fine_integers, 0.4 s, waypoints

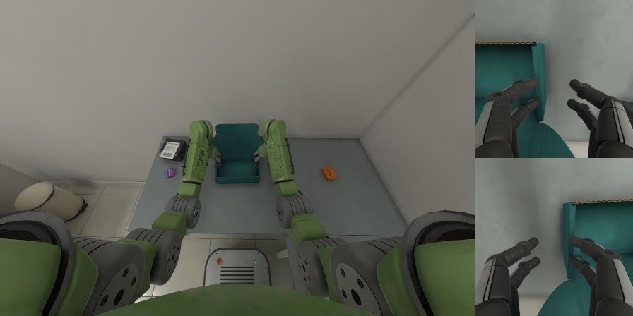R 561 -144 97, 4 1 -100, 0 100 1, 48, tips 18 -31 146, 18 33 147, -18 32 147, -18 -32 147. L 558 139 93, 3 -1 -100, 0 100 -1, 49, tips 18 32 147, 18 -33 147, -18 -32 146, -18 32 146. Base. Head 0 55. Camera 104 -1 795, 57 0 -82, 0 -100 0
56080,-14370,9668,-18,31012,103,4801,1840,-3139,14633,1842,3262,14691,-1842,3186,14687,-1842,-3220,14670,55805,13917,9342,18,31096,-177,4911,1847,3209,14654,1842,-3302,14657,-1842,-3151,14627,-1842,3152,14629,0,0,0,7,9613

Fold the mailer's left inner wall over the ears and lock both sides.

55241,-14826,11239,1178,31086,31,7114,1840,-4316,14643,1842,4983,14640,-1842,4301,14687,-1842,-4282,14670,55392,15525,11347,12,30938,-278,4427,1844,3165,14667,1842,-2800,14609,-1842,-2967,14595,-1842,3160,14623,3,2,1,5,9613
